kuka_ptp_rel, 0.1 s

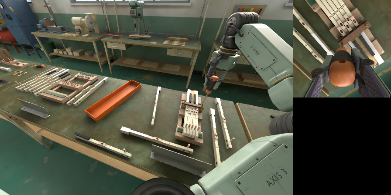R joints 52 109 -73 74 -75 111 -116, 772 -124 240, 0 0 -100, 61 79 0, 31. Torso joints 602. Base. Camera 235 29 540, 71 26 -66, 34 -94 0

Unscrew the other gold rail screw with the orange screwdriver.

PTP_REL {A1 -0.28, A2 -0.31, A3 0.09, A4 -0.98, A5 -0.15, A6 0.42, A7 -12.88}
GRIP(21.2)
